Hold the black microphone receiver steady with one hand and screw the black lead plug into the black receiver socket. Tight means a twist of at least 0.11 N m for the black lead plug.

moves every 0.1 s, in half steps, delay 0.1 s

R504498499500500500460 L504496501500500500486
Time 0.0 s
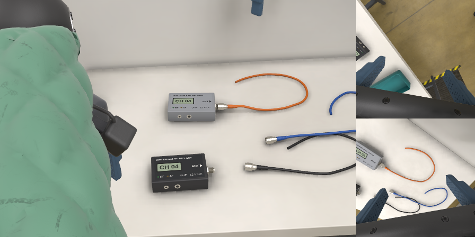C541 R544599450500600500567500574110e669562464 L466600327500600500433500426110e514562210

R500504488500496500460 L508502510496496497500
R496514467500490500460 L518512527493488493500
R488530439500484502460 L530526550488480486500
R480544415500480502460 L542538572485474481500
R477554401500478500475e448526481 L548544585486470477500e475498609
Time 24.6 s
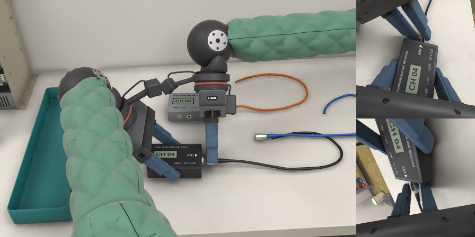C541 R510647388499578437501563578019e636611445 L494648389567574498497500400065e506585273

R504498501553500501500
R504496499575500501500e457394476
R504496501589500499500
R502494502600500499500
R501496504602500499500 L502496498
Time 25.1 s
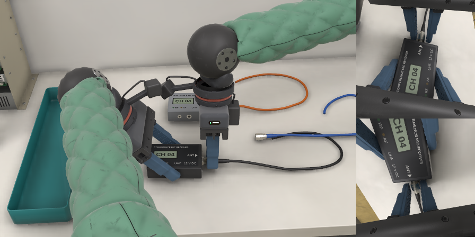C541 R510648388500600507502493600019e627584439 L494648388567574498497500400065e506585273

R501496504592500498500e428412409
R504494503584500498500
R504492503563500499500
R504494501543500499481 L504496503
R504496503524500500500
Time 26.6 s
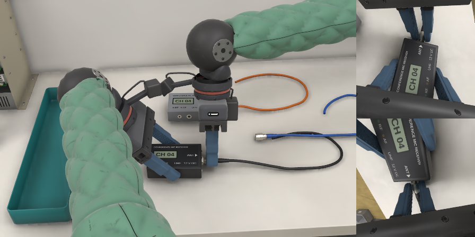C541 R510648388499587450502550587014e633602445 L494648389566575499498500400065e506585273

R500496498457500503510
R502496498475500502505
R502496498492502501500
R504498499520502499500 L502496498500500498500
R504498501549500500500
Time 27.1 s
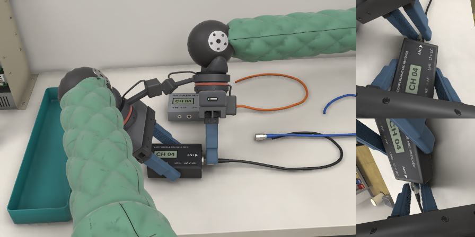C541 R510648388499584446502554584019e635608446 L494648389567574498497500400065e506585273

R502496500575500501500e456398474
R502496502591500500500
R502494502600500499500
R503494505600500497500e427386416
R503494505594500498500
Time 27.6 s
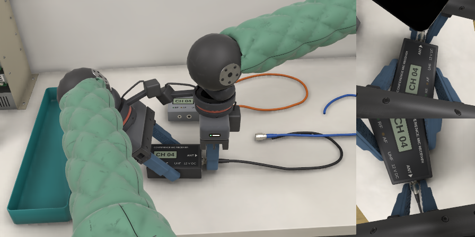C541 R510648388500597524502476597019e623578435 L494648388567574498497500400065e506585273

R503492505584500498500
R504494503563500499500
R502494500543500499481
R504498501522500500500
L504498503
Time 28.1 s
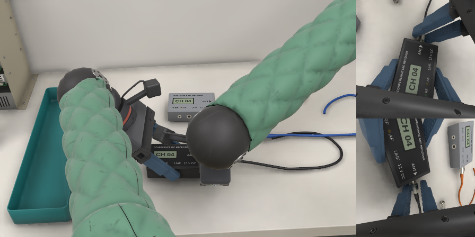C541 R510647389501579561502439579014e613566420 L494648389567574498498500400065e506585274

R502498500480500501500e506522515 L504498501
R502498498451500500500
R502498498425500501500
R503500496410500503500
R503498496402500501500e558618575
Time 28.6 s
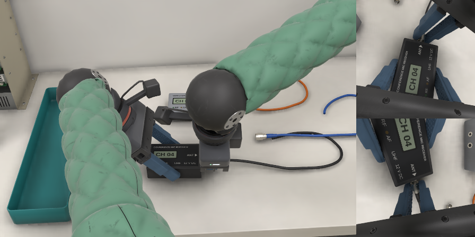C541 R510648388500598519502481598014e623577435 L494648389567574499499500400065e506585273

R501498496400500501500
R501496494408502502500 L502496498
R501496496420502503500
R501494496439500502500
R500496498457500501510
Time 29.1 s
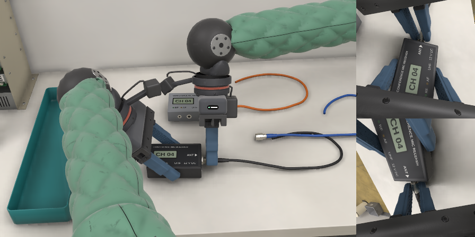C541 R510648388499584446501554584014e634606445 L494648389567574499498500400065e506585273

R502496498475502502505e497540491
R502496498492502501500
R504496501520500499500 L504496499
R504498501549500500500
R502496500575500501500
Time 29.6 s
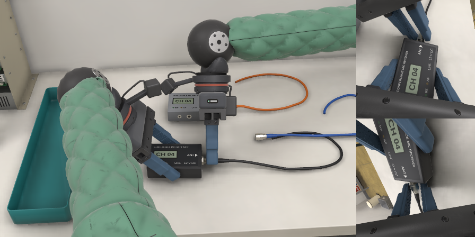C541 R510648388499587451502549587019e634603445 L494648389567574498497500400065e506585273

R502496502589500499500
R502494502600500499500e434372436
R503494505602500497500
R503492505594500498500
R504494503579500499500e431436407
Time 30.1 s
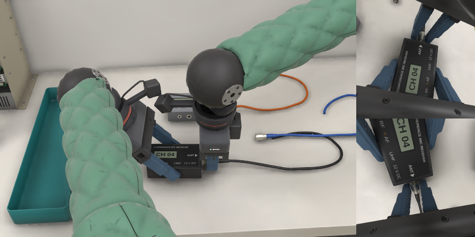C541 R510648388500595532502468595019e620573431 L494648388567574498497500400065e506585274

R504494503563500499500
R502494502543500499481
R502498500524500500500 L504496501
R504498501508500499500
R504498501480500501500
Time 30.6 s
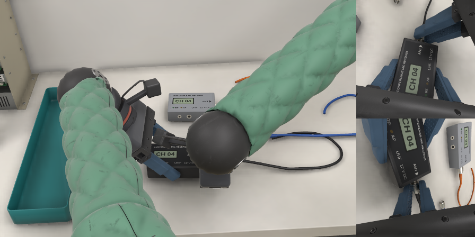C541 R510648389501579562502438579014e613565419 L494648389567574498498500400065e506585274

R502498498451500502500
R504498499425500501500e548574577
R503500496411500501500
R503498496400500501500
R501498496400500501500e549632557
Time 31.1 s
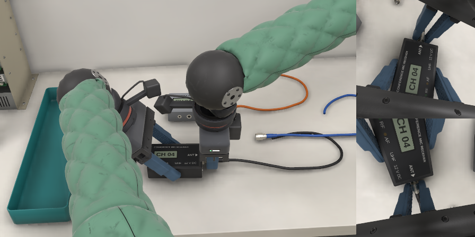C541 R510648388500600492502508600014e626582438 L494648389567574499498501400065e506585273

R501498496406500502500 L502498498e503508527
R501496494420502503500
R501494496439502502500
R503496496457500503510
R502496498475500502505
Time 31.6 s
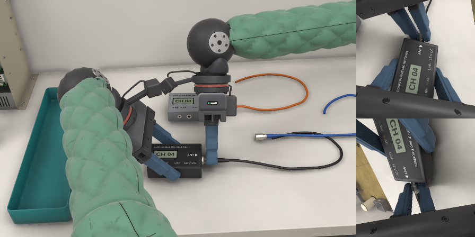C541 R510648388499581441501559581014e635607446 L494648389567574499498500400065e506584273

R502496498488500500500
R502496500 L502496498
hold
hold
L504496501
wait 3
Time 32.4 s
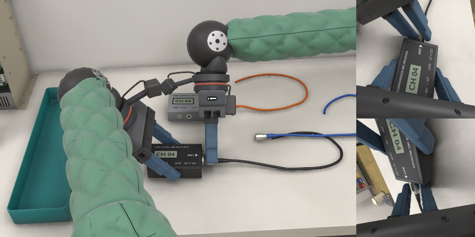C541 R510648387499578437501563578019e636610445 L494648389567574498497500400065e506585273

R506496501524502500500 L502496498
R506498501553500501500
R504496501577500499500 L502496498
R504498503590500497500
R502494502598500499500e434378436
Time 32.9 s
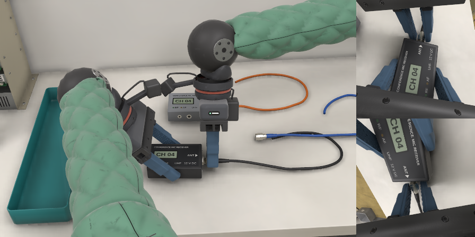C541 R510648388500599489502511599019e630590442 L494648388567574498497500400065e506585273

R503494505600500499500
R501492504593500500500e427404406
R502492502581500500500e431432405
R504494503563500499500e441460417
R504496501543500499481
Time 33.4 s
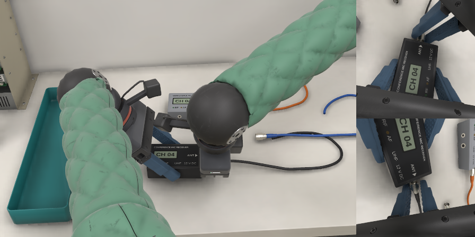C541 R510648389500585553502447585019e615566423 L494648388567574498497500400065e506585274

R504496503524500500500
R502496498508500499500 L504496503
R502498500480500499500 L504496501
R502498498451500500500
R502500498425500501500e549576580
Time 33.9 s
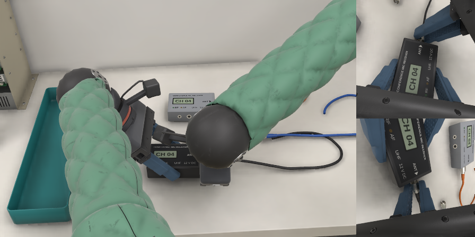C541 R510648389501590543501457590014e616567425 L494648389568574499498500400065e506585273

R503500496408500502500
R503498496402500503500
R501498494400500503500e551632559
R501496496406500502500 L502496498
R501496496418502502500
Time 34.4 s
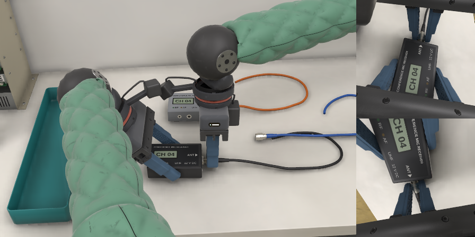C541 R510648388500595468501532595014e632594444 L494648389567574499498500400065e506585273

R501496496437502501500
R501496496457500501510
R500496498475500502505
hold
R504496501520502499500 L504496499
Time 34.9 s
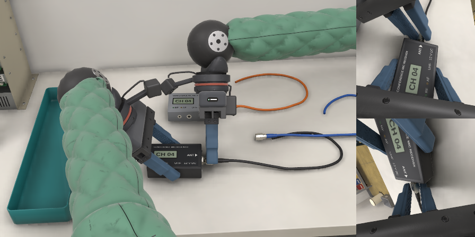C541 R510648388499579438501562578019e636610446 L494648389567574498497500400065e506585273

R504496501549500498500
R504496501575500499500e460394475
R504498503589500499500
R502494502600500499500
R501494504600500499500e426384414
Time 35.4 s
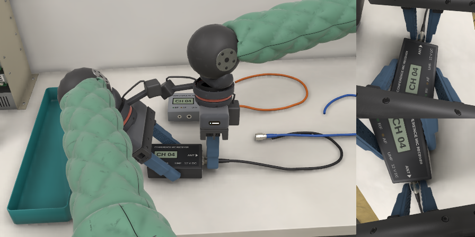C541 R510648388500600506502494600019e627583439 L494648388567574498497500400065e506585273

R501494504593500500500
R504492503583498500500
R504494503563500499500
R504494501543500499481
R504496501525500498500
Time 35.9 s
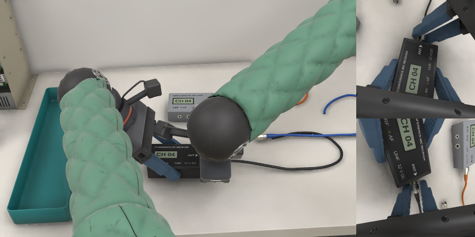C541 R510647389500581558502442581017e614565421 L494648389567574498497500400065e506585274

R502496500508500499500
R502498500480500501500
R502498498451500502500e528546551
R504500499425500501500
R503498496411500501500 L504496501
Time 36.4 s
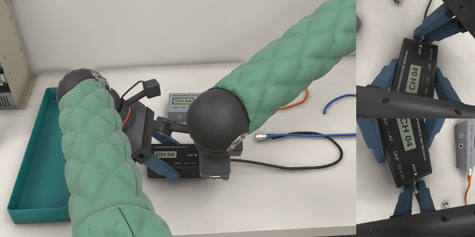C541 R510648388500594535502465593014e619570429 L494648388568573499498500400065e506586273

R503498496400500501500e554624576
R501498494400500503500
R501496494408502502500 L502496498
R501496496418502502500
R501496496437500501500e514596502
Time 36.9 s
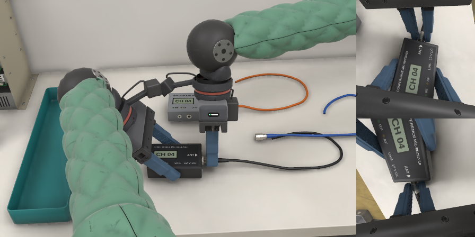C541 R510648388499589455502545589014e633601445 L494648389567574499498500400065e506585273

R502496498457500501510
R502494498478500500505
R502496498492502501500
R504498501520502501500 L504496499
R504498501549500500500
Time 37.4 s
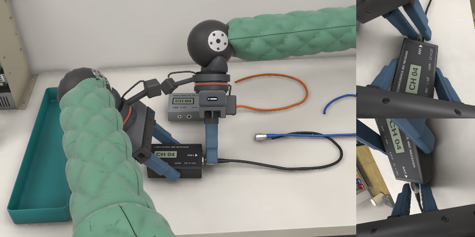C541 R510648388498584446502554584019e635607446 L494648389567574498497500400065e506585273

R504496501575500499500
R502496500592500498500e445378454
R502496502598500499500
R501494504600500499500e426386414
R503496505594500498500
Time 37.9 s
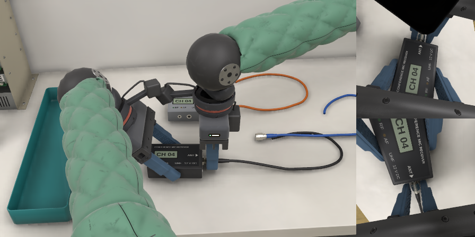C541 R510648388500597524502476597019e623576435 L494648388567574498497500400065e506585273

R503492505582500498500
R502492502563500499500
R504494501543500499481e458482438
R504496501524500500500
R504496501508500499500
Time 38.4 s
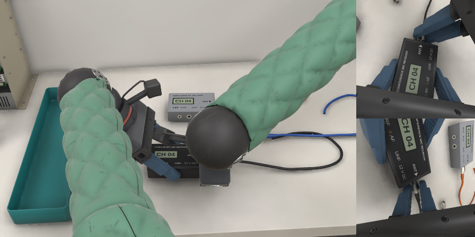C541 R510647389501579562502438579014e613563419 L494648389568574498497500400065e506585274

R502498500478500500500
R502498498449500501500
R502500498425500501500e549572580
R503500496411500501500 L504496501
R503498496402500501500
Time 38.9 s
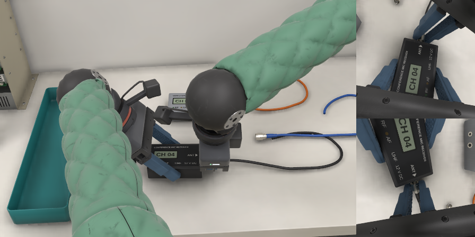C541 R510648388501598519502481598014e623575434 L494648389568574499498500400065e506586273

R501498496400500503500
R501498496406500502500e542636540 L502496498
R501496494418500502500 L503496496498504500500
R501496496439502502500 L503496496
R502496498457502501510
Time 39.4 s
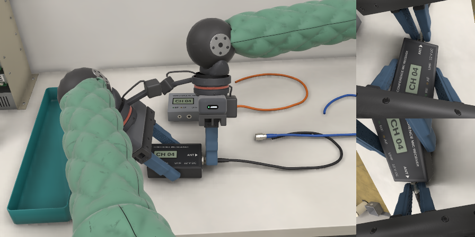C541 R510648387499582443502557582014e634604446 L494648389567574498497500400065e506585273

R502496498475500502505
R502496500489500502500
hold
R502498500498500500500 L504496501
Le504508525
